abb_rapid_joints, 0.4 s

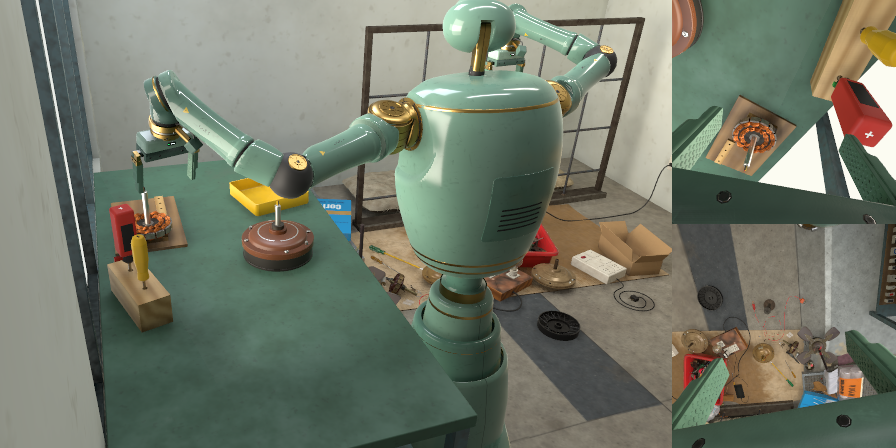R joints 132 72 -104 107 155 -134 85, 410 -395 301, 0 0 -100, 0 100 0, 110. L joints 114 117 -72 80 137 -141 27, 162 733 271, 22 4 -97, -21 98 -1, 110. Torso joints 331. Base. Camera -1106 983 842, 78 -41 -47, -45 -89 4
T_ROB_R: MoveAbsJ [132.2,72.2,-104.0,106.5,155.4,-133.9,84.7], vmax, fine, tool0;
T_ROB_R: g_MoveTo 110.0;
T_ROB_L: MoveAbsJ [114.1,117.1,-72.2,79.6,136.6,-140.5,26.8], vmax, fine, tool0;
T_ROB_L: g_MoveTo 110.0;
Set_torso [331.2];
Set_base [0.0,0.0,0.0];

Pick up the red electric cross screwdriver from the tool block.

T_ROB_R: MoveAbsJ [132.3,72.3,-104.1,106.5,155.5,-134.1,84.8], vmax, fine, tool0;
T_ROB_L: MoveAbsJ [114.7,108.9,-62.4,51.2,122.3,-141.7,3.1], vmax, fine, tool0;
Set_base [0.2,0.2,0.0];
